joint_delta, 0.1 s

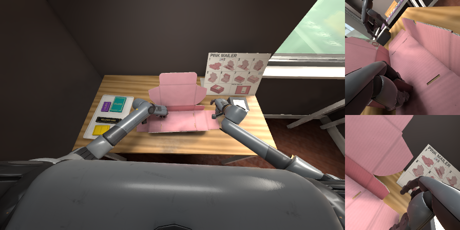R joints -1 54 -39 112 1 -44 59, 507 -249 910, 14 1 -99, 99 7 14, 52, tips 17 0 123, 28 93 125, 6 44 75, -13 40 67. L joints 10 28 -37 93 52 -51 -56, 495 91 820, 20 1 -98, -17 98 -2, 0, tips 18 -40 123, 24 -53 124, 6 -52 123, -13 -50 120. Torso joints 805. Base. Head 3 61. Camera 109 2 1542, 48 2 -88, 4 -100 0

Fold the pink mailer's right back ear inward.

R563452462408498525496501t500500500i500501500m500500500r500500500 L504493491468506508485501t503471486i499517492m500505498r500503499 B500500500
